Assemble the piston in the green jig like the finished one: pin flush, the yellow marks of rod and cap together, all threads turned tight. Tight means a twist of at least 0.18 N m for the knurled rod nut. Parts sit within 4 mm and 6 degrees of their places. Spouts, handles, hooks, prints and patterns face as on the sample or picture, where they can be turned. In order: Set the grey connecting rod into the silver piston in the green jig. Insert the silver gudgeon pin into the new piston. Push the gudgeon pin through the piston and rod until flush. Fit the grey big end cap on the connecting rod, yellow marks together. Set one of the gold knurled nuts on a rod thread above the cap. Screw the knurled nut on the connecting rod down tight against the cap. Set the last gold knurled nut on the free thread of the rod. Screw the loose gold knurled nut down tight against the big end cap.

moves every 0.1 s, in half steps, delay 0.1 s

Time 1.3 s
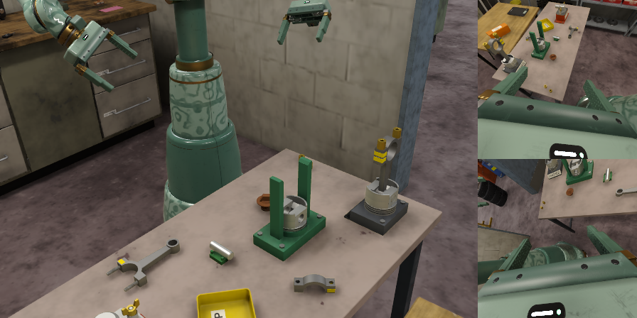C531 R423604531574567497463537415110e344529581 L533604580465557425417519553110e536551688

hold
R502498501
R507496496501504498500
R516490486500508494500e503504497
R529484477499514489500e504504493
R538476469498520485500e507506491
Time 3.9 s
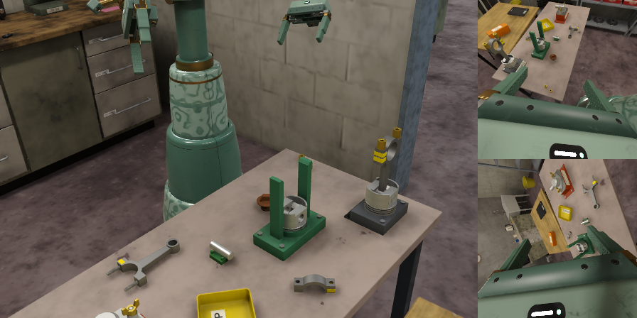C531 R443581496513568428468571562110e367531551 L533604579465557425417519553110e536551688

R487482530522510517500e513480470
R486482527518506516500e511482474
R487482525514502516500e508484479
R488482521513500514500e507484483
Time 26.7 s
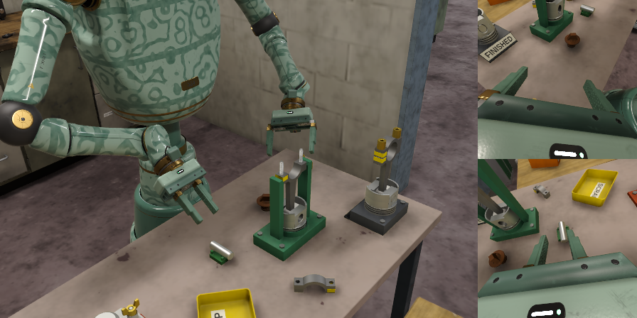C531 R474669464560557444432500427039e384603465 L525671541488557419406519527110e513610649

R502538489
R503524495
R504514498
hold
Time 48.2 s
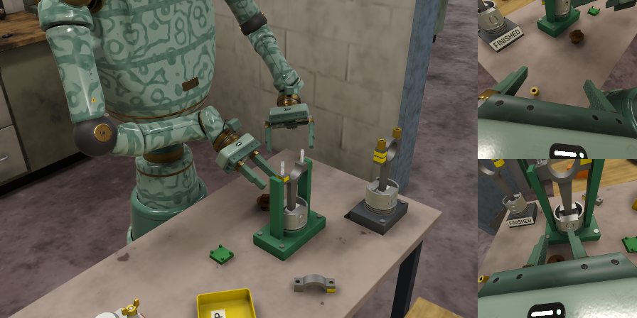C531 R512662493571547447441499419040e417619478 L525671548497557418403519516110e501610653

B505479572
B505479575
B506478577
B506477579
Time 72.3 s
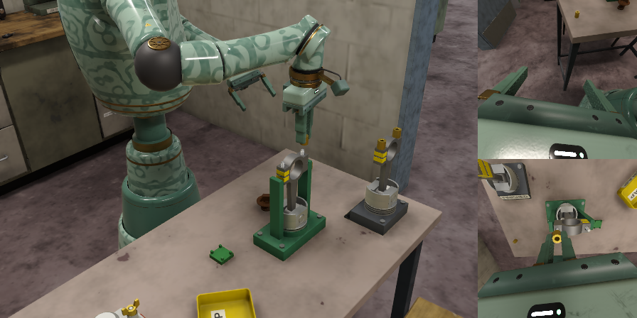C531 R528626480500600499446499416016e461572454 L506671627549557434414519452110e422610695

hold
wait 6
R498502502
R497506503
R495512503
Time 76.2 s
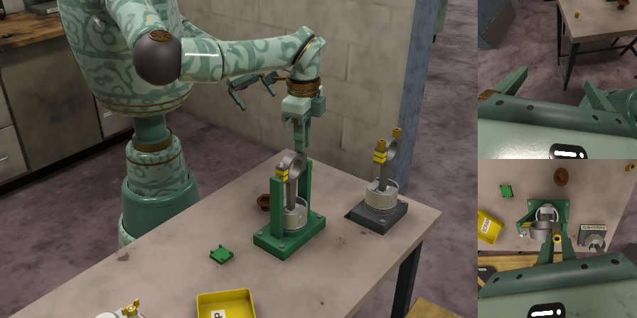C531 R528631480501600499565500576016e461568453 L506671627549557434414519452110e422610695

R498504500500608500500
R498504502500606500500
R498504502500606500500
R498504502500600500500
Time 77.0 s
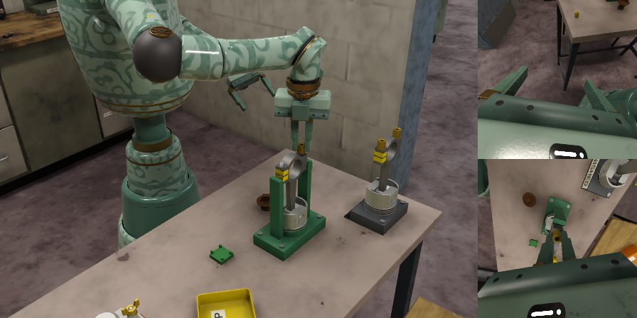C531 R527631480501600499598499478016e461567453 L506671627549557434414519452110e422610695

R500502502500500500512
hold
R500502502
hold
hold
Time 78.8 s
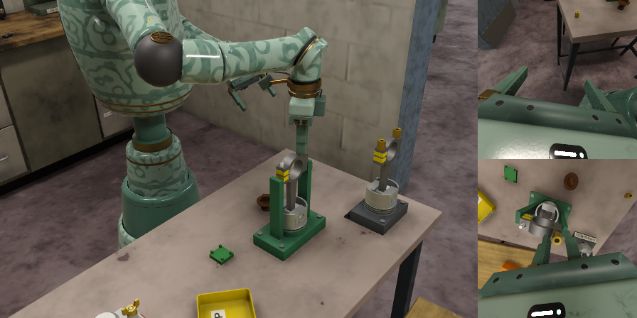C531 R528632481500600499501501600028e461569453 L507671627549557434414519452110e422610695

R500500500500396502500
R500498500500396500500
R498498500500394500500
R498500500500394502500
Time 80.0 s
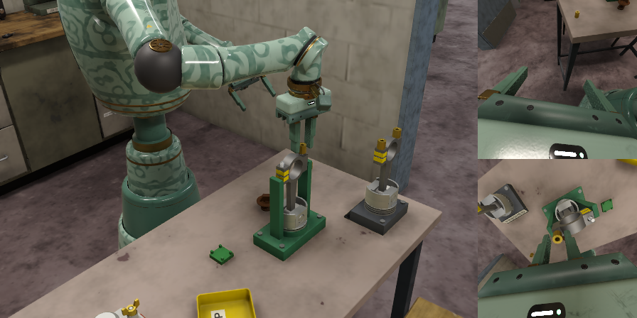C531 R528632481500600499428499431028e460573454 L507671627549557434414519452110e422610695

R500500500500394502500
R500500500502394502500e497514503
R498498500502396500500
R498498500500396500500
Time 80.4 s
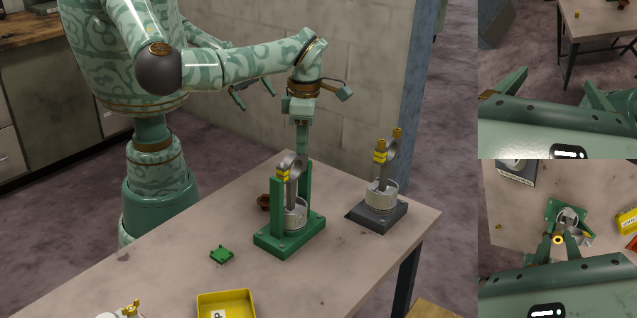C531 R528632481500600499499499400028e460575455 L506671627549557434414519452110e422610695

R500498500500404500500
R500500500500440502500
R500500500500478500500
R500500500
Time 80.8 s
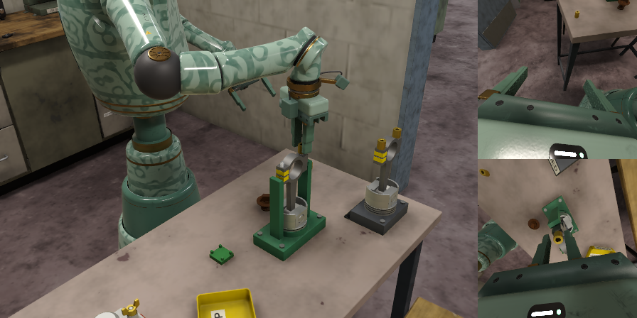C531 R528632481500600499552499415028e460576455 L506671627549557434414519452110e422610695

hold
R500500500500500500473
R500500498
R500498498500508500500
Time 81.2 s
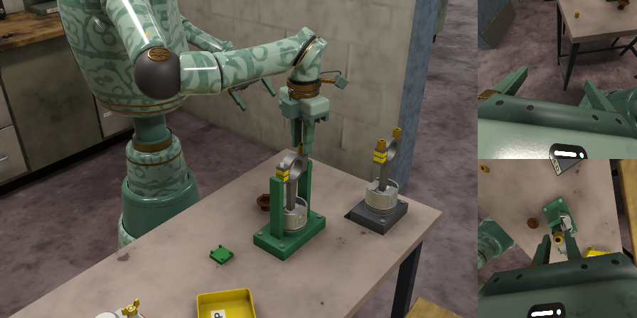C531 R528632480500600499553499415016e460576455 L506671627549557434414519452110e422610695

R498498498500544500500
R498500500500582500500
R498500500500602500500
R498500500500604500500
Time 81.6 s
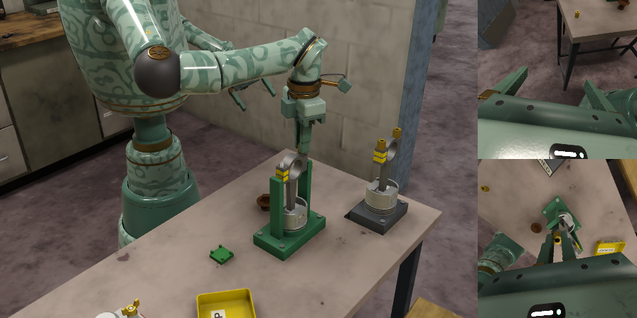C531 R528632480500600499514499401016e460575454 L506671627549557434414519452110e422610695

R498500500500604500500
R498500500500606500500
R498500500500604500500
R498500500500604500500
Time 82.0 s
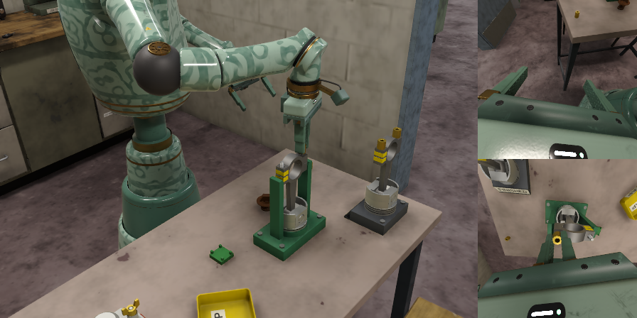C531 R528632480501600499440500420016e460573454 L506671627549557434414519452110e422610695

R500500500500604500500
R500500500500604500500
R498500500500606500500
R498500500500604498500
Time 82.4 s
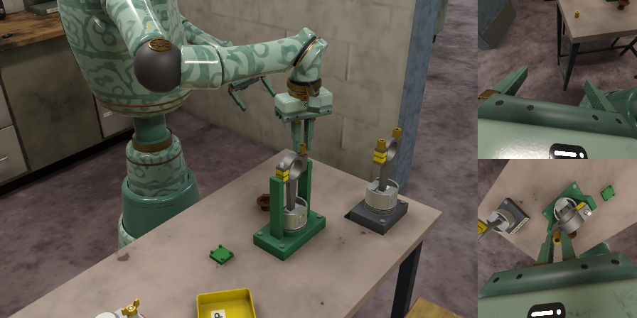C531 R528632480500600499401500485016e460572454 L506671627549557434414519452110e422610695

R500500500500604498500
R500500500500606500500
R500500500500606500500
R500500500500606498500
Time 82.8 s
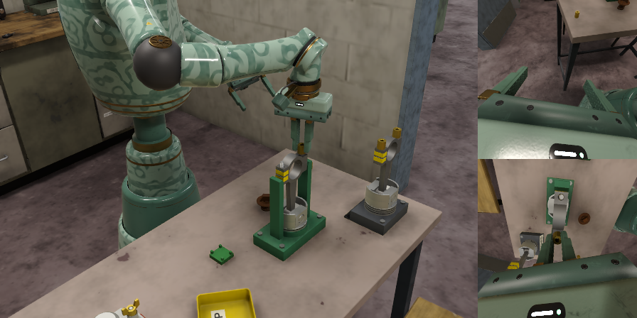C531 R528632480500600499420501560016e461570453 L506671627549557434414519452110e422610695

R498500500500604498500
R500500500500604498500
R500500500500604498500
R500500500500604498500
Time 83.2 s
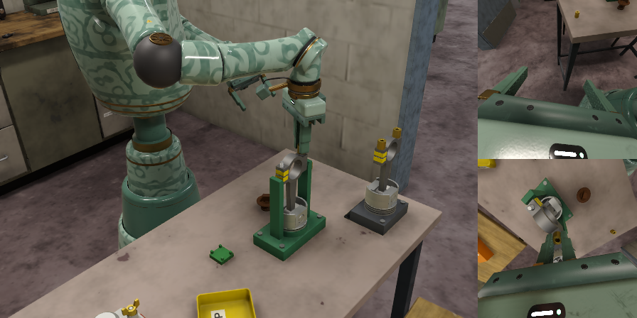C531 R527632480500600499485501599016e461569453 L506671627549557434414519452110e422610695

R500500500500606498500
R500500500500604498500
R500500500500604498500
R500500500500606498500
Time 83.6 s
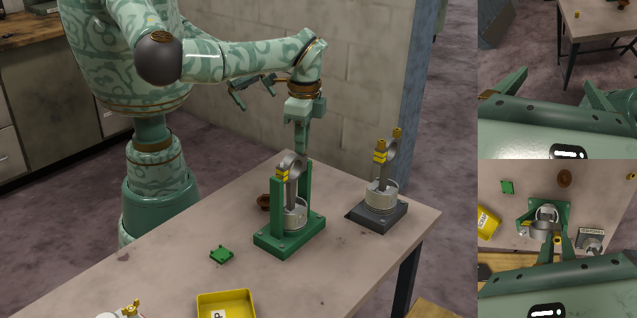C531 R528632480500600499559501581016e461568453 L506671627549557434414519452110e422610695

R500500500500604498500
R500500500500604498500
R500500500498606498500
R500500500498598498500
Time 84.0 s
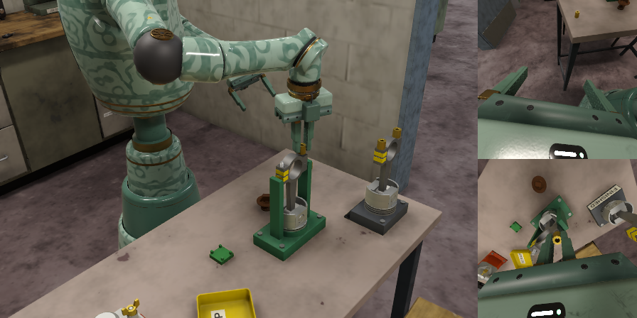C531 R528632480500600499599500516016e461567453 L506671627549557434414519452110e422610695

R500500498500562500500
R498498498500522500500
hold
hold
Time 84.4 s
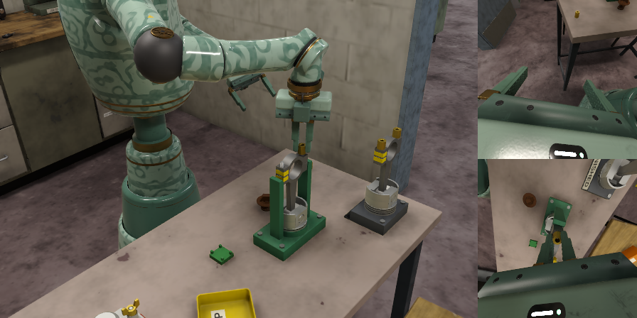C531 R528632480500600499598500478016e461567453 L507671627549557434414519452110e422610695

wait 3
R498498500
hold
hold
R498498500500500500512
hold
hold
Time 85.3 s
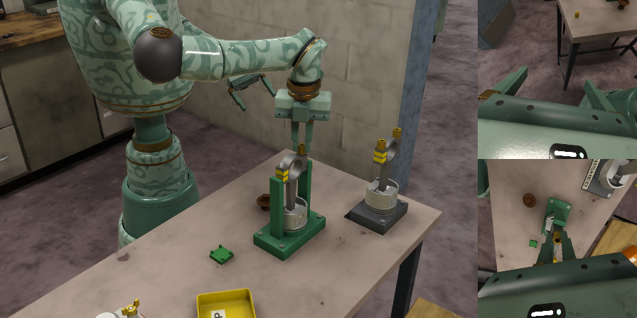C531 R527632480501600499598499479028e461567453 L506671627549557434414519452110e422610695

hold
hold
R500498500
R498498500500476500500
R498498500500434500500
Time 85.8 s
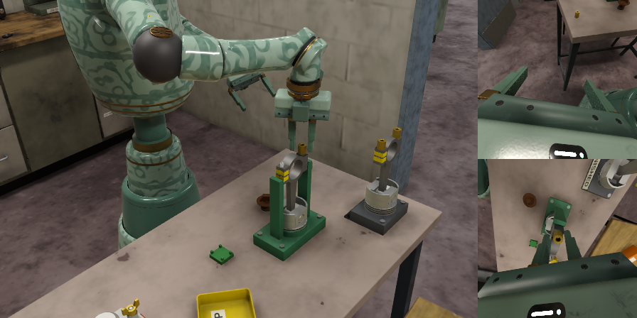C531 R527632480500600499599499485028e461567453 L506671627549557434414519452110e422610695

R500498500500404502500
R500500500500396502500
R500500500500394500500
R500500500500394500500
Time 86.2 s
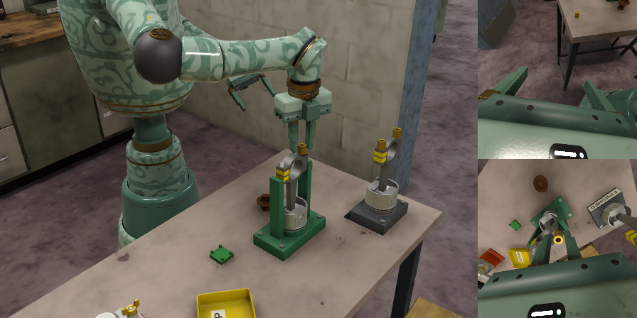C531 R527632480500600499583500556028e461568453 L507671627549557434414519452110e422610695

R500498500500394502500
R500498500500396502500
R500500500500394500500
R498500500500394500500
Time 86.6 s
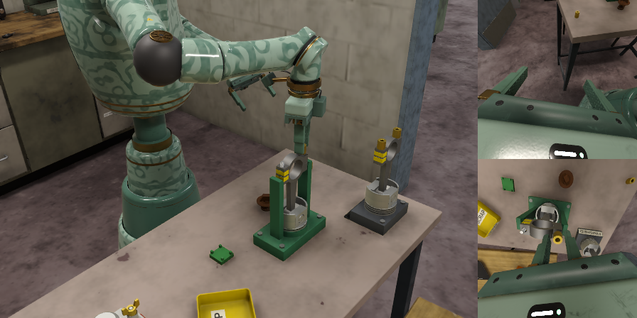C531 R527632480500600499518501598028e461569453 L507671627549557434414519452110e422610695

R498498500500394502500
R500500500500396502500
R500500500500396502500
R500500500500394500500
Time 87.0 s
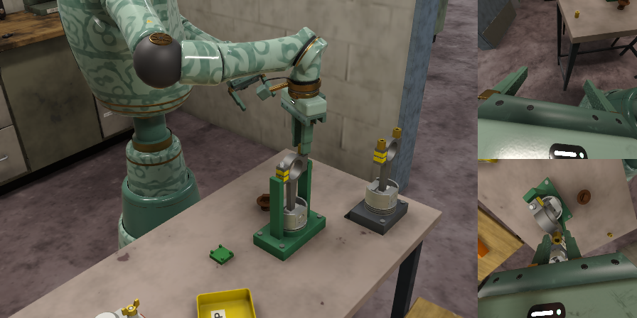C531 R527631480500600499443501582028e461570453 L506671627549557434414519452110e422610695

R498500500500394500500
R498500500500392500500
R500498500500394502500
R500498500500396502500
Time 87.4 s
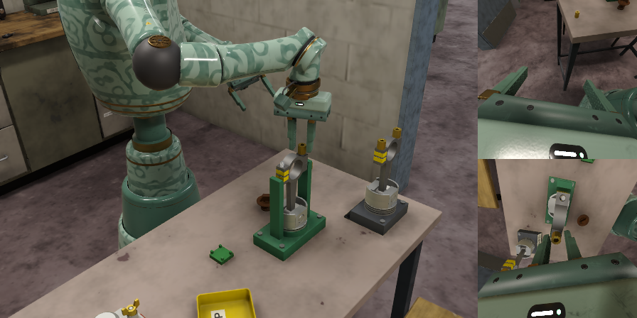C531 R527631480500600499402500517028e460571453 L506671627549557434414519452110e422610695

R500500500500394500500
R500500500500394500500
R500498500500394502500
R500500500500396502500
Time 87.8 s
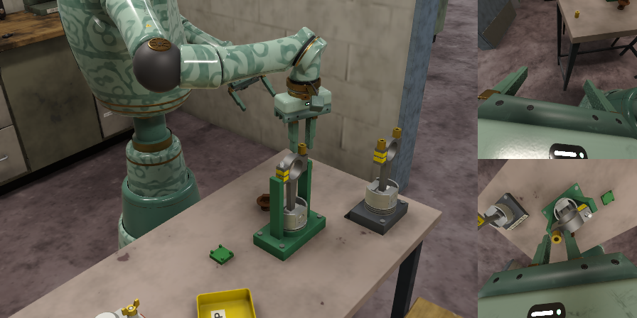C531 R527631480500600499414500450028e460572454 L506671627549557434414519452110e422610695

R500500500500396500500
R500498498500396500500
R498498500500394502500e497514503
R498500500502394502500
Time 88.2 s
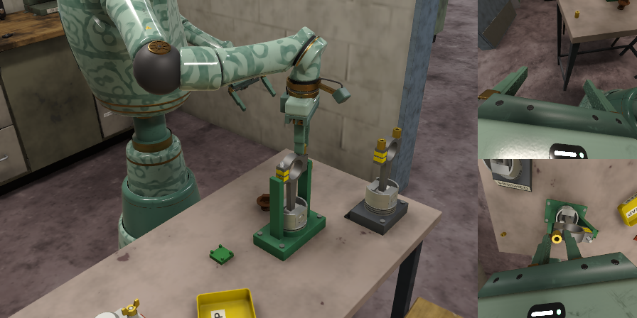C531 R527631480500600499474499403028e460573454 L506671627549557434414519452110e422610695

R500500500502394502500
R500500500500394500500
R500500500500420500500
R500498500500462500500
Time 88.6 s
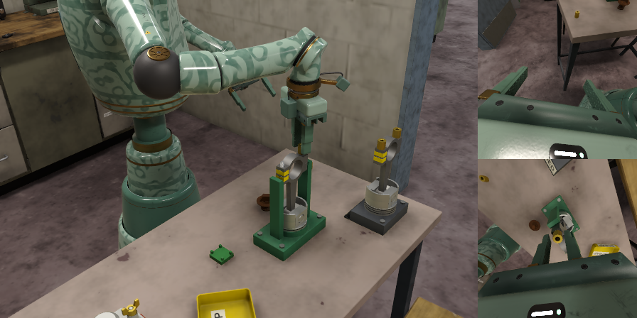C531 R527632480500600499553499415028e460576455 L506671627549557434414519452110e421610695

R500498500500490500500
hold
hold
R498500500500500500473
hold
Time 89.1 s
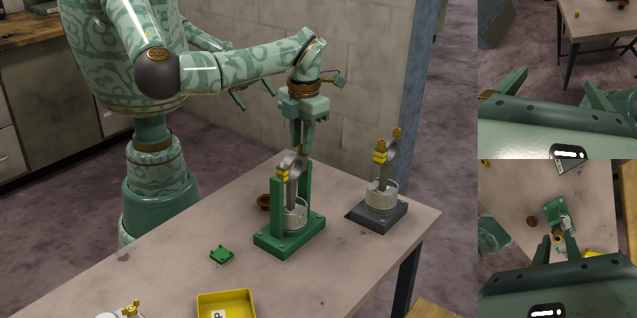C531 R527631480500600499557499418028e460576455 L506671627549557434414519452110e422610695

hold
hold
R500500500500524500500
R500500500500566500500
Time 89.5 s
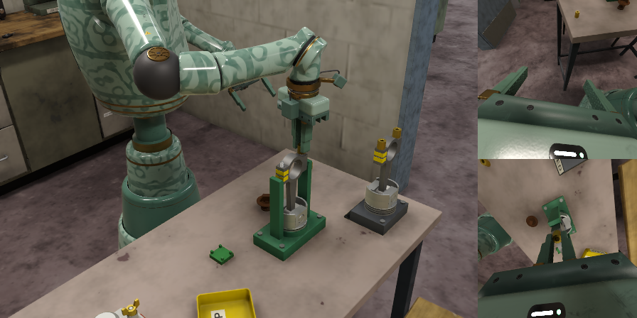C531 R527631480500600499556499417016e460576455 L506671627549557434414519452110e422610695

R500500500500596500500
R500500500500604498500
R498500500500604498500
R498500500500606500500
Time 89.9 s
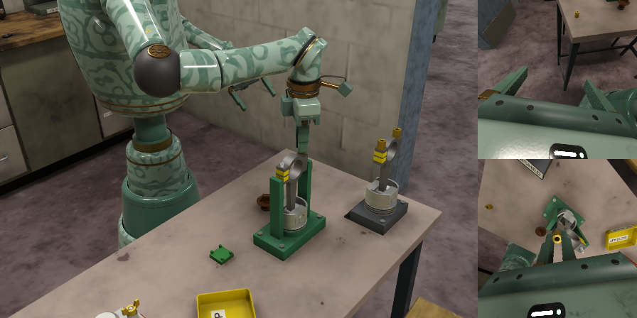C531 R527631480500600499490499401016e460574454 L506671627549557434414519452110e422610695

R500500500498606500500
R500500500498606500500
R498500498500604500500
R498500498500606498500
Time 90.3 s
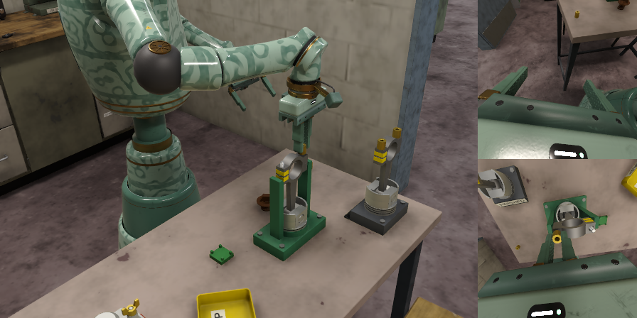C531 R527631480500600499422500437016e460572454 L507671627549557434414519452110e421610695

R498500498498606500500
R500500500498604500500
R500500500500604500500
R498500500500606500500
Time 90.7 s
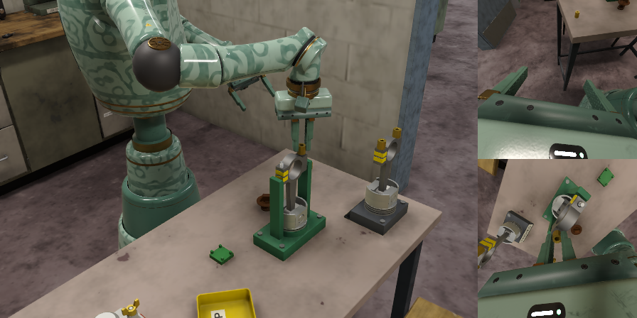C531 R528631480501600499401501511016e460571453 L507671627549557434414519452110e422610695

R498500500500606500500
R498500500500606500500
R498500500500606500500
R498500500500606500500
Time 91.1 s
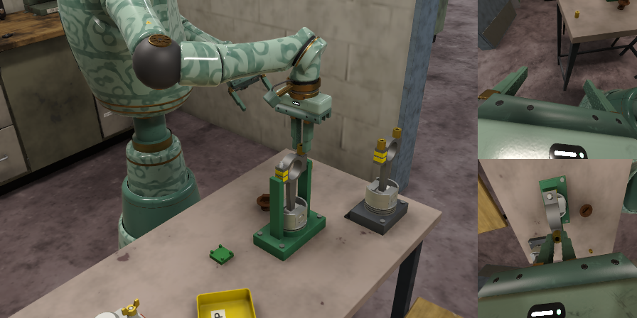C531 R527631480501600499438501578016e460570453 L507671627549557434414519452110e422610695

R498500500500606500500
R498500500500606500500
R498500500500606500500
R498500500500606500500
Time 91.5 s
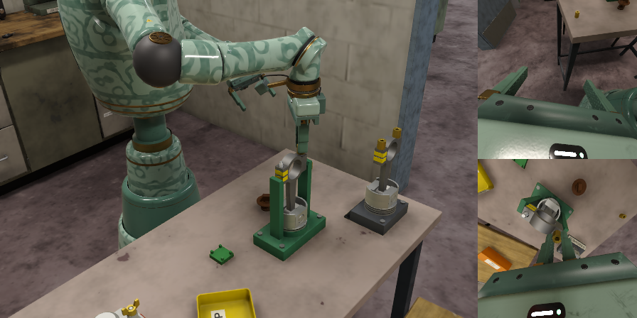C531 R527632480501600498512502599016e461569453 L506671627549557434414519452110e422610695

R498500500502606500500
R498500500502606500500
R498500500500606500500
R498500500500606500500
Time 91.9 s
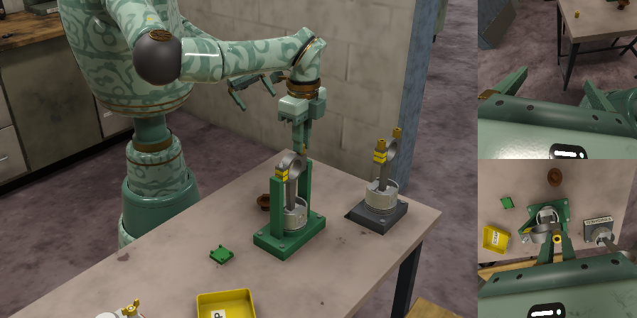C531 R527632480501600499579500561016e461568453 L506671627549557434414519452110e422610695

R498500500500606500500
R500500500500604500500
R500500500500580500500
R498500500500540500500
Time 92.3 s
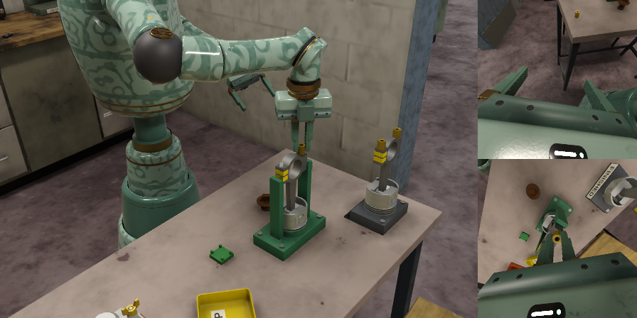C531 R527632480500600499599500489016e461567453 L506671627549557434414519452110e421610695

hold
hold
R498500500500500500512
hold
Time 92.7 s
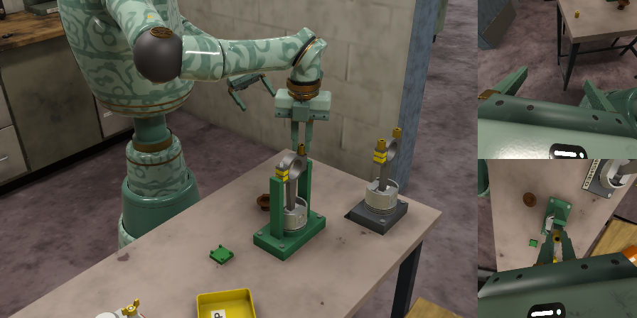C531 R527632480500600499598500479016e461567453 L506671627549557434414519452110e422610695

R500500500
hold
hold
hold
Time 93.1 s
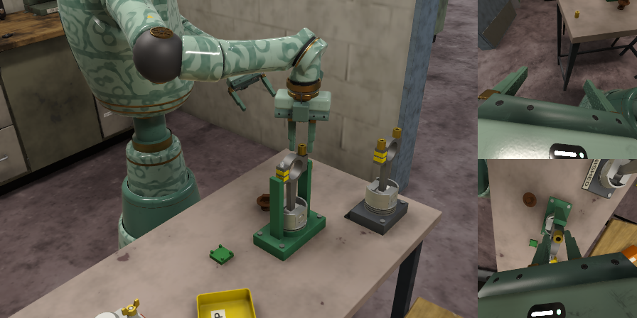C531 R527632480500600499598500479028e461567453 L506671627549557434414519452110e422610695

R498496500500492500500
R500496500500454500500
R500498500500414500500
R500500500500394502500
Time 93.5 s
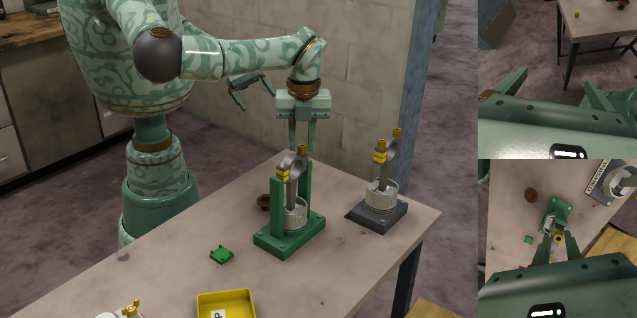C531 R527631480500600499599500512028e461567453 L506671627549557434414519452110e422610695

R500500500500390502500
R500500500500388502500
R498500500500390502500
R498500500500390502500
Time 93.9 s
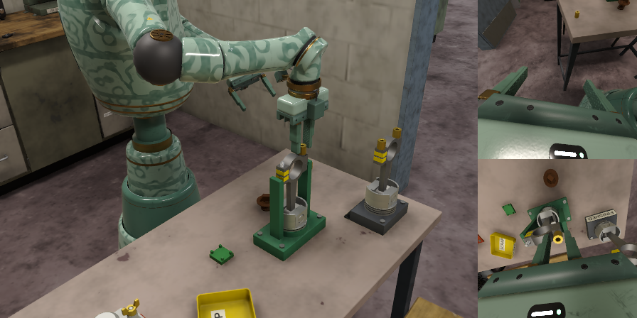C531 R527632480500600499559501581028e461568453 L506671627549557434414519452110e422610695

R500498500502388500500
R500498500502390500500
R500500500500390502500
R500500500500390502500
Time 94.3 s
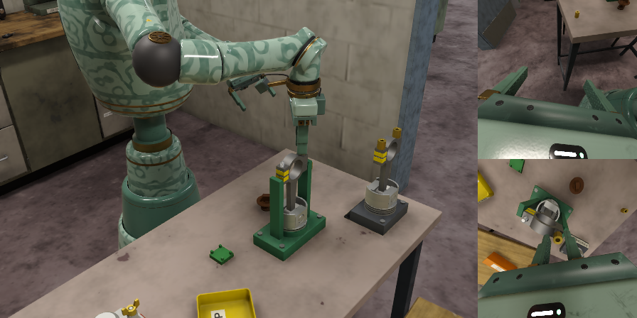C531 R527631480500600499480501598028e461569453 L506671627549557434414519452110e422610695

R500500500500390500500
R498498500500390500500
R498498500500390500500
R500500500500392502500
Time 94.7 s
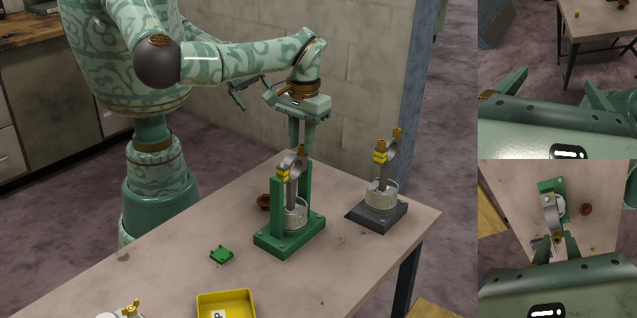C531 R527631480500600499415501553028e460570453 L506671627549557434414519452110e422610695

R500500500500390502500
R500500500500390500500
R500500500500390500500
R498500500500390502500
